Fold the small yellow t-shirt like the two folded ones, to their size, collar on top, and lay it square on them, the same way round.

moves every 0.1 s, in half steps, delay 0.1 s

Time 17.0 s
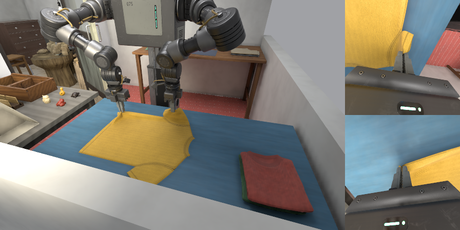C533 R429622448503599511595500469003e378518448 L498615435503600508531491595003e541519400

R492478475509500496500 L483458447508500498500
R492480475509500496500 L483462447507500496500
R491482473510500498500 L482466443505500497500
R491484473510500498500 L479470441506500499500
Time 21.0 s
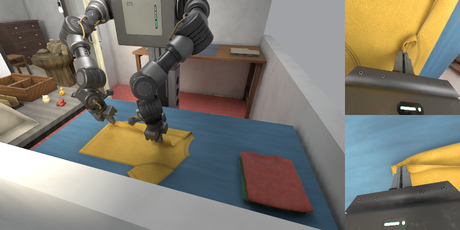C533 R423625428515587546595500469003e398526446 L484626390510595531529467590003e515522400

R502502508508500498510 L500506498502500500511
R496500507 L499502496
R491498504502500500525 L496500493500500500521
R487498505 L496498491
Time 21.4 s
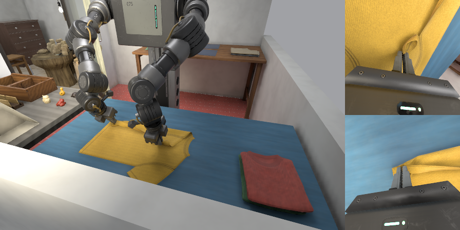C533 R423626429517584552595500469003e402529446 L484627389511594533529466589012e512524401

R484498504500500500527 L496496491
R488498501 L498496492498500500500
L499498494496500501500
R498500499
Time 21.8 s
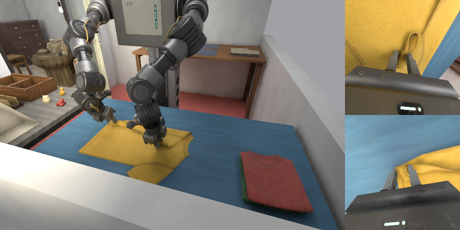C533 R421626430517584552595500469030e400528446 L483627388511594532529466589024e510524401

hold
hold
hold
R500504500490500502500 L500502498488500503500
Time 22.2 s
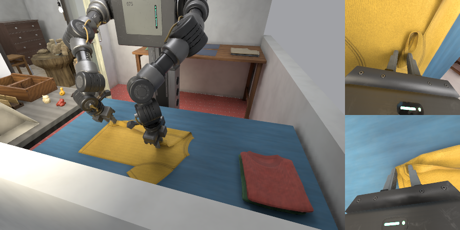C533 R420626430517584552595500469030e400529446 L483627387510595531529467590024e511523401

R500508500479498507500 L499504496477500508500
R501508494467500510500 L498506492470498511500
R502506489466500510500 L495504487466498512500
R498504482466500510500 L493504479466500510500
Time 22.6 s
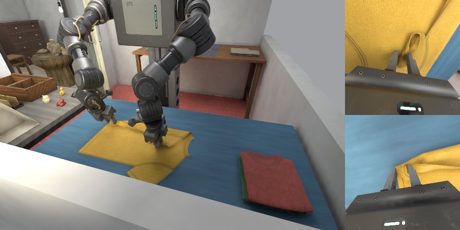C533 R420627429513590542595501470030e391526447 L483628386507598520530479593024e519522400

R495504479467500510500 L489502474469500510500
R494504475467500510500 L490502469481500507500
R493504473469500510500 L490502466
R491502471473500509500 L487502464
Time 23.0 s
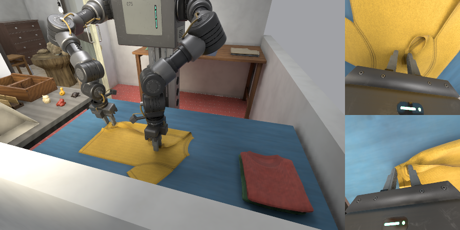C533 R420628426507597522595500470030e382523448 L482628382500600501530499595024e526521399

R490502469477500506500 L487500464e471498501
R488502468479500505500 L490498466e469496499
R489500470481500507500 L490496466
R493498479 L493496479
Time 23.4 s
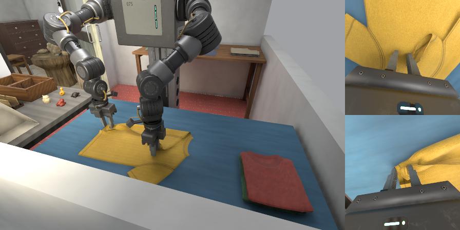C533 R418628420502600506595500470030e379522448 L479628375500600500530500595024e521521399

R498500490494500501500
R500500498498500500500
hold
L500500500
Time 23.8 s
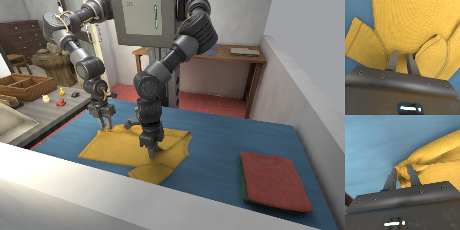C533 R417628417500600500595500470030e379522448 L478628372500600500530500595024e519521400

hold
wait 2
R500502502 L499492496
R501504506 L498482490500500500504
R505504513 L494468485
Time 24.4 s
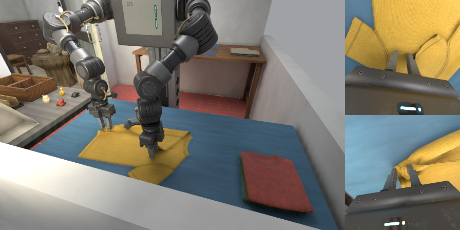C533 R417628417500600500595500470030e379521448 L478628372500600500530500595024e519521400

R507504519 L494460485500500500508
R508502523 L494448483
R507500527 L495438481
R507500529 L493430479
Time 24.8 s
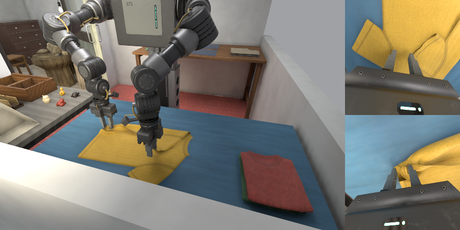C533 R418628420500600500595500470030e378522449 L477621369500600500530500595032e519517399

R510500531 L493424479
R510502531 L493426481
R509500529 L494432485
R509500527 L497444488
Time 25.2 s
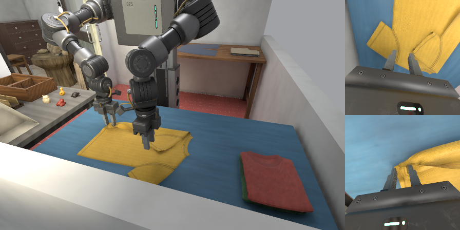C533 R420628426500600500595500470030e377522449 L476607365500600500530500595032e519508398

R508500523 L496454491
R506502515 L499474494
L499488496
R500500502 L500500500
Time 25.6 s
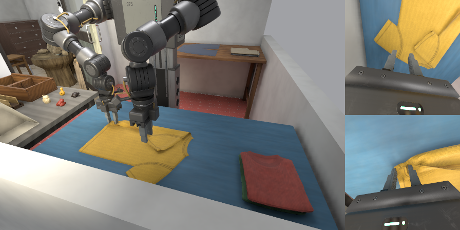C533 R421628430500600500595500470030e376523449 L475598363500600500530500595032e519503398

hold
hold
R500494500
R500484500
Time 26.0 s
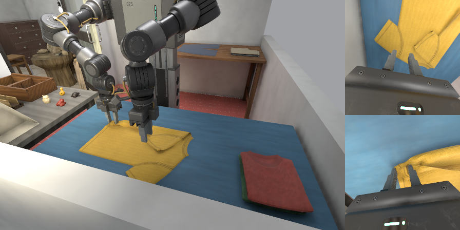C533 R421628430500600500595500470030e376523449 L475598363500600500530500595032e519503398

R500474500
R500468500500502500500
R500472502500516500500
R501480504500532500500
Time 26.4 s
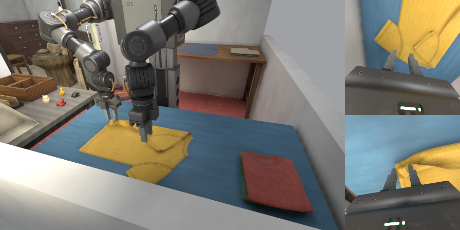C533 R421624430500600500595500469030e375520449 L476598363500600500530500595032e519503398

R499486504500542500500
R501488504500544500503
R501486504500542500500
R501486504500542500500
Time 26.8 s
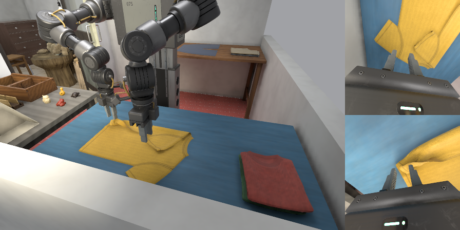C533 R421621431500600500584500445033e373520450 L475598363500600500530500595032e519503398

R501486504500544500500e496496501
R501488504500544500500
R501488504500542500500
R501486504502542500503
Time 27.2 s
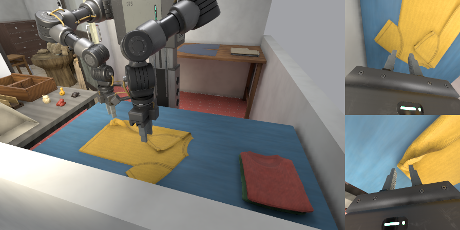C533 R422618431500600499565500424033e372519450 L476598363500600500530500595032e519502398

R501486504502542500500
R501488504500544500500
R501492506500544500500
R503496505500544500500
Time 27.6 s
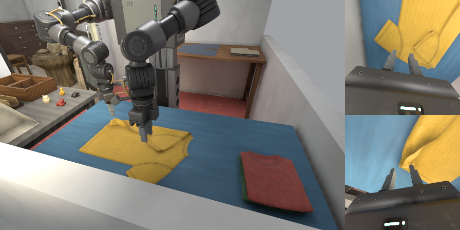C533 R422616432500600500541500409036e371520451 L475598363500600500530500595032e519503398

R503500503500542500500
R501500504500542500500
R501500504500542500503
R501500504500542500500e501492498
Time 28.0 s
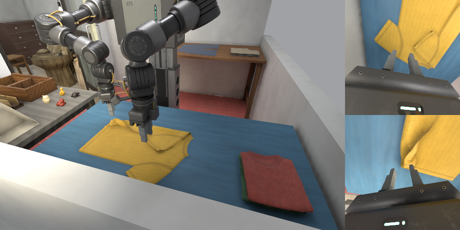C533 R422615433500600500513500401036e370522451 L476598363500600500530500595032e519503398

R501500504500544500500
R501500504500544500500
R501500504500544500500e500500500
R501500504500540500500e503488497
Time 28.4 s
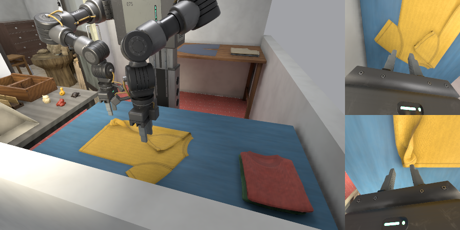C533 R422616434500600500485500401039e370521451 L476598363500600500530500595032e519503398

R500498502500526500500
hold
R500500502500502500500
hold
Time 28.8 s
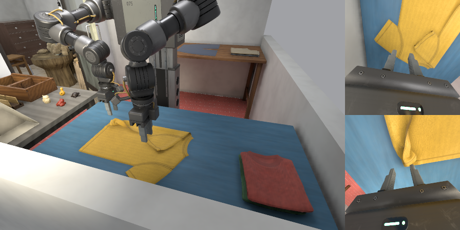C533 R423615434500600500470500405039e371520451 L476598363500600500530500595032e519502398

hold
R500502502487500505496
R503506503475500508493
R503510505466500510500e517504494
R503512503464500511500
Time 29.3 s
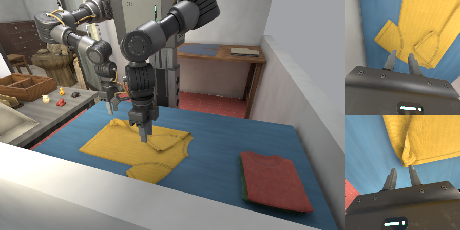C533 R423616434497599490470489405032e371521451 L475598363500600500530500595032e519502398

R502512501464500513500
R502516500466500512496
R502518500466500510500e557516488
R500518498464500511500e572510484
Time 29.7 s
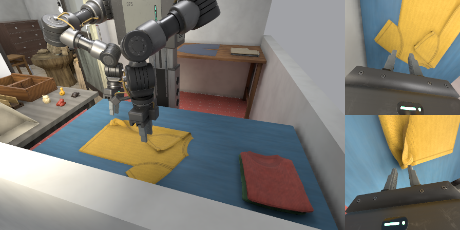C533 R423619435489594467471466411028e377523449 L476598363500600500530500595032e519503398

R500516500464500511500e585514485
R500516498464500513500e596526489
R499516496469500510500e590528497
R499514494473500509500e587528501
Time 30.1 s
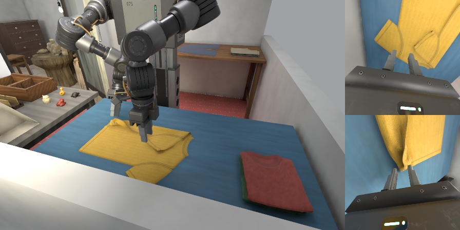C533 R423622434483583447475444421028e391526446 L476598363500600500530500595032e519503398

R498510492479500507500e566520500
R498506490485500506500e550514502
R494504485e520500499
R494502485
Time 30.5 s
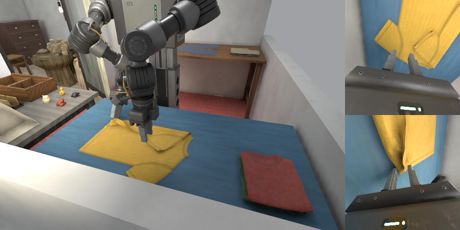C533 R423624433480575437477433429028e405530446 L476598363500600500530500595032e519503398

R495500489500500500500
hold
hold
hold
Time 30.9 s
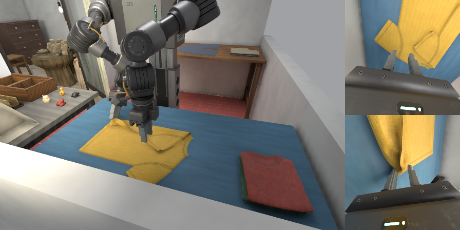C533 R422624431480574436477433429028e404529446 L475598363500600500530500595032e519503398

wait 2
R497500495
R495500487
R494500483
R494502483e469502501
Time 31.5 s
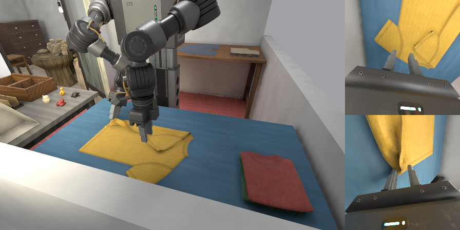C533 R422624430480574436477433429028e403529446 L476598363500600500530500595032e519503398

R494502485e466508504
R495502487500500500495e470510505
R497502495e484506502
R500504502500500500490
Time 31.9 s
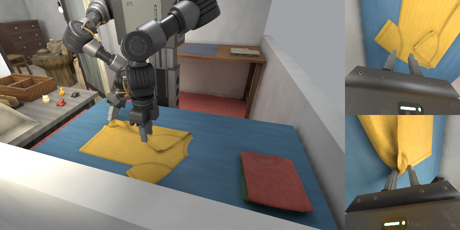C533 R420625427480574436477433429028e398530447 L475598363500600500530500595032e519503398

R501504506
R501504506500500500495
R501504504
R501504506500500500495
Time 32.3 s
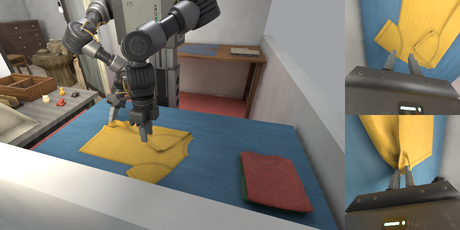C533 R420625427479574436477433429013e398531447 L476598363500600500530500595032e519503398

R501504506
R501504506500500500495
R501504504
R501504504
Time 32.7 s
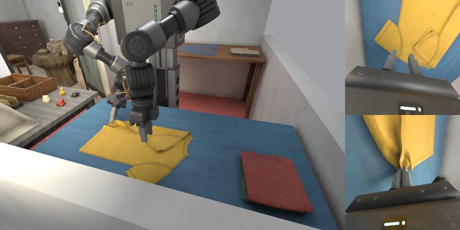C533 R421626428480574436477433429002e398532447 L476598363500600500530500595032e519503398

hold
hold
hold
R501494506502500500500
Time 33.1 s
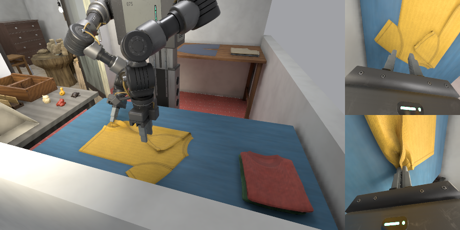C533 R421627429480574436477433429002e398532447 L475598363500600500530500595032e519503398

R502488510504500499500
R506480515508500498500
R506478517511500495500
R508476523515500494500
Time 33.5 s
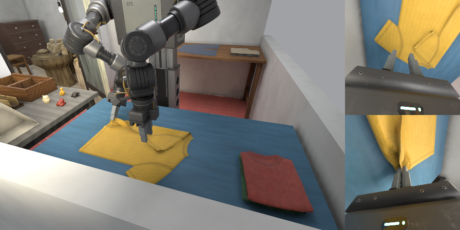C533 R422624430480577439477436427002e398531447 L475598363500600500530500595032e519503398

R508476523515500494500
R510476524517500496500e490462492
R512478524519500495500e490458492
R512480524521500495500e487450491
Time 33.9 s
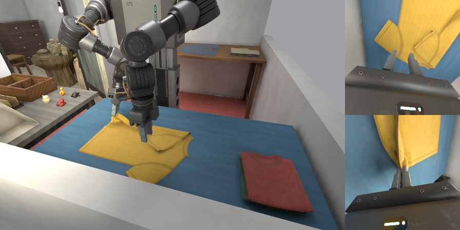C533 R423620435483583447475445421002e395525446 L475598363500600500530500595032e519503398

R510484522521500493500e483456496
R507486521519500493500e481464498
R506490517517500494500
R505492513513500495500
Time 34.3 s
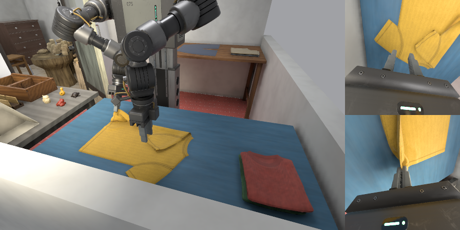C533 R425617439487590458473456414002e393517445 L476598363500600500530500595032e519503398

R506494509511500495500
hold
R502498501504500499500
hold
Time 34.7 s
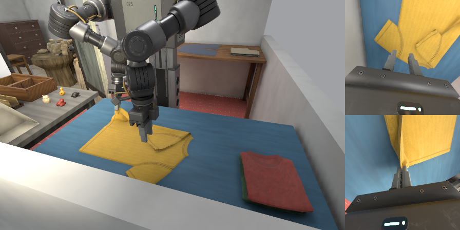C533 R426616440489593464472462412002e389515445 L475598363500600500530500595032e519503398

hold
hold
R498494500510500498500
R498486500519500495500
R495478497527500491500
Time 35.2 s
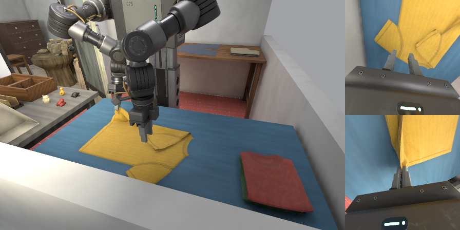C533 R426615441489594468472466410002e388514445 L476598363500600500530500595032e519503398

R497474497528500489500
R497474495530500489500
R499474494531500490500
R499478494529500491500
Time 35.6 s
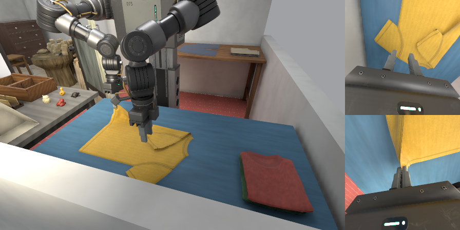C533 R425611440495599486470485406002e379509447 L475598363500600500530500595032e519503398

R498482492527500491500
R497488495523500492500
R497492497521500493500
hold
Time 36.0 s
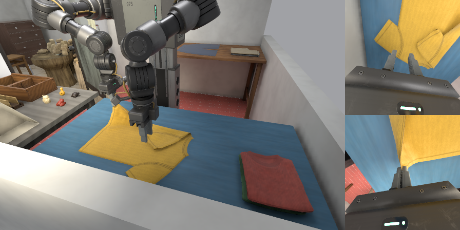C533 R425607439501600502470503405002e374507448 L476598363500600500530500595032e519503398

R500498500506500499500
hold
R502500500
hold
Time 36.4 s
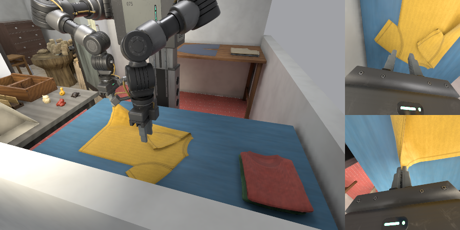C533 R425607438502600507470507405002e373507449 L476598363500600500530500595032e519503398

hold
hold
R499506506502500500500
R499514513504500499500
R498522517508500498500
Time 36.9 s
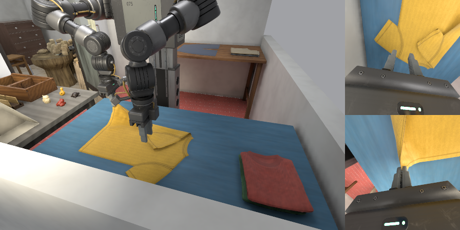C533 R425608439502600507470507405002e373507449 L476598363500600500530500595032e519503398

R497526515509500496500e498518500
R499528513513500495500
R498528509515500494500
R496524501519500493500
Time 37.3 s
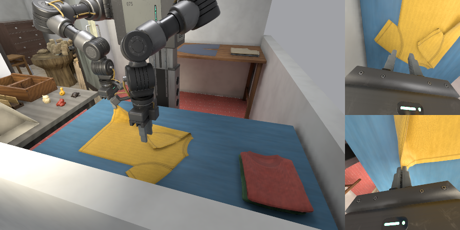C533 R425613442505599514470515406002e373510449 L475598363500600500530500595032e519503398

R492520492521500493500
R487518482525500494500
R486516475525500494500
R485516471525500494500
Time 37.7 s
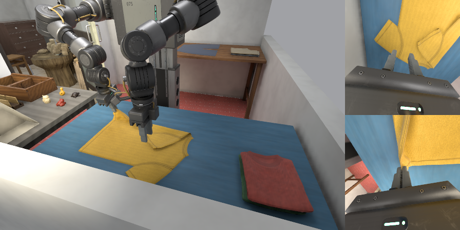C533 R423617440509596528471530409002e374515449 L475598363500600500530500595032e519503398

R484518467525500492500
R484522467525500492500
R486526466525500492500
R488528468521500495500
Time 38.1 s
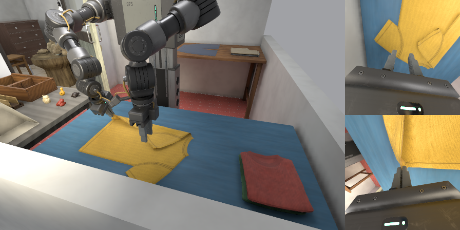C533 R420620434514589544473546415002e382519447 L475598363500600500530500595032e519503398

R490526469516500496500
R492520477510502498500
R494514483507500496500
R496508491
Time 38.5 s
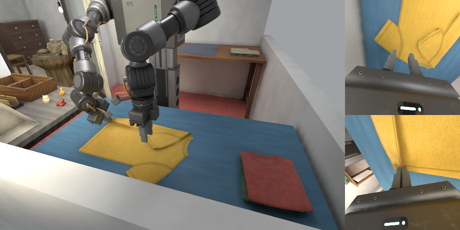C533 R418625428517583553474555421002e400528446 L476598363500600500530500595032e519503398

hold
R500500498
hold
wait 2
R500502498495502503500
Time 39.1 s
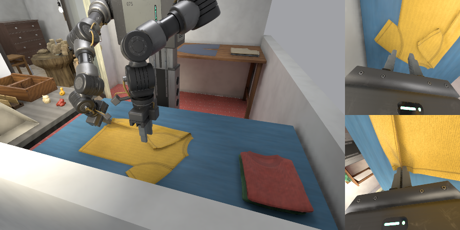C533 R418626427517583554475556421002e404531447 L476598363500600500530500595032e519503398

R498504492489502505500
R495506487485500506500
R492506485485500506500
R493506489488500503500
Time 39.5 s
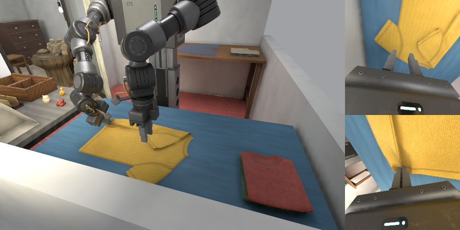C533 R417626426515586549474551418002e400529446 L476598363500600500530500595032e519503398

R496504491490500502500
hold
hold
hold
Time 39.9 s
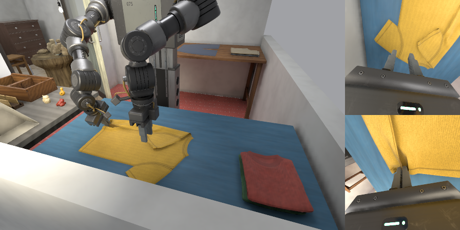C533 R417627424514589543473545415002e396528446 L475598363500600500530500595032e519503398

R501502504
R502502510
R503502514
R503500514
R503496512502500500500
